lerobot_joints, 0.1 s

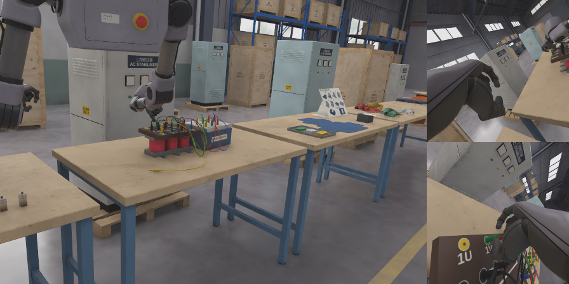R joints 22 6 55 -46 -45 48, 610 -427 170, 6 -39 -92, 85 -46 25, 11, tips 16 28 108, 23 65 110, 5 43 76, -11 40 65, -27 38 59. L joints -3 13 113 63 -51 -45, 510 172 284, 42 -43 -80, -62 51 -60, 10, tips 15 -29 108, 22 -64 109, 5 -44 74, -11 -40 66, -27 -37 60. Torso joints 710. Base. Camera -1068 351 552, 79 -55 -26, -56 -83 7
{"right_j1.pos": 22.5, "right_j2.pos": 5.6, "right_j3.pos": 54.8, "right_j4.pos": -45.8, "right_j5.pos": -44.8, "right_j6.pos": 47.9, "right_grip.pos": 11, "right_thumb_x.pos": 15.9, "right_thumb_y.pos": 28.2, "right_thumb_z.pos": 108.4, "right_index_x.pos": 22.5, "right_index_y.pos": 64.9, "right_index_z.pos": 109.7, "right_middle_x.pos": 5.0, "right_middle_y.pos": 43.3, "right_middle_z.pos": 76.4, "right_ring_x.pos": -11.3, "right_ring_y.pos": 40.3, "right_ring_z.pos": 65.4, "right_little_x.pos": -27.1, "right_little_y.pos": 38.0, "right_little_z.pos": 59.0, "left_j1.pos": -2.9, "left_j2.pos": 13.2, "left_j3.pos": 112.7, "left_j4.pos": 62.7, "left_j5.pos": -50.6, "left_j6.pos": -44.7, "left_grip.pos": 10, "left_thumb_x.pos": 15.3, "left_thumb_y.pos": -28.9, "left_thumb_z.pos": 108.2, "left_index_x.pos": 22.4, "left_index_y.pos": -63.8, "left_index_z.pos": 109.3, "left_middle_x.pos": 5.0, "left_middle_y.pos": -43.8, "left_middle_z.pos": 74.1, "left_ring_x.pos": -11.3, "left_ring_y.pos": -40.0, "left_ring_z.pos": 66.1, "left_little_x.pos": -27.0, "left_little_y.pos": -37.4, "left_little_z.pos": 59.6, "t1.pos": 710.2, "forward.pos": 0.0, "left.pos": 0.0, "turn_left.pos": 0.0}

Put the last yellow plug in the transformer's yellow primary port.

{"right_j1.pos": 17.9, "right_j2.pos": 4.0, "right_j3.pos": 70.8, "right_j4.pos": -38.9, "right_j5.pos": -53.9, "right_j6.pos": 38.6, "right_grip.pos": 10, "right_thumb_x.pos": 15.9, "right_thumb_y.pos": 28.4, "right_thumb_z.pos": 108.0, "right_index_x.pos": 22.5, "right_index_y.pos": 64.8, "right_index_z.pos": 109.7, "right_middle_x.pos": 5.0, "right_middle_y.pos": 43.3, "right_middle_z.pos": 74.4, "right_ring_x.pos": -11.4, "right_ring_y.pos": 39.6, "right_ring_z.pos": 66.5, "right_little_x.pos": -27.4, "right_little_y.pos": 37.9, "right_little_z.pos": 59.5, "left_j1.pos": -3.1, "left_j2.pos": 13.2, "left_j3.pos": 112.7, "left_j4.pos": 62.7, "left_j5.pos": -50.6, "left_j6.pos": -44.7, "left_grip.pos": 10, "left_thumb_x.pos": 15.4, "left_thumb_y.pos": -29.0, "left_thumb_z.pos": 108.1, "left_index_x.pos": 22.3, "left_index_y.pos": -63.2, "left_index_z.pos": 109.6, "left_middle_x.pos": 5.0, "left_middle_y.pos": -43.8, "left_middle_z.pos": 74.0, "left_ring_x.pos": -11.3, "left_ring_y.pos": -40.0, "left_ring_z.pos": 66.6, "left_little_x.pos": -27.5, "left_little_y.pos": -37.3, "left_little_z.pos": 59.7, "t1.pos": 710.4, "forward.pos": 0.1, "left.pos": -0.1, "turn_left.pos": 0.0}
